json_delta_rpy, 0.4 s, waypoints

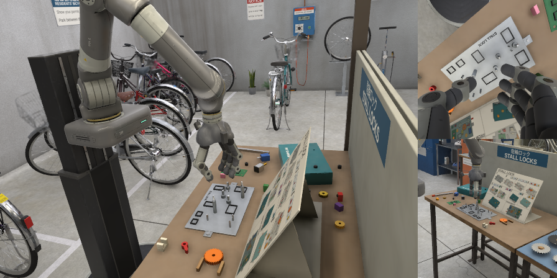R 530 -9 132, 0 0 -100, 50 87 0, 41, tips 0 -32 175, 30 32 178, 0 32 178, -30 32 178. Base. Camera 949 -758 599, -47 80 -38, 88 47 -10

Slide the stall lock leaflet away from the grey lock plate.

{"arm": {"position": {"x": 0.2, "y": -0.1, "z": 0.0}, "grip": 0.30, "thumb": {"thumb_x": 0.0, "thumb_y": -2.9, "thumb_z": 1.0}, "index": {"index_x": 0.0, "index_y": 1.3, "index_z": 0.2}, "middle": {"middle_x": 0.0, "middle_y": 1.3, "middle_z": 0.2}, "ring": {"ring_x": 0.0, "ring_y": 1.3, "ring_z": 0.2}}, "base": {"forward": 58.0, "left": 0.0, "turn_left": 0.0}}
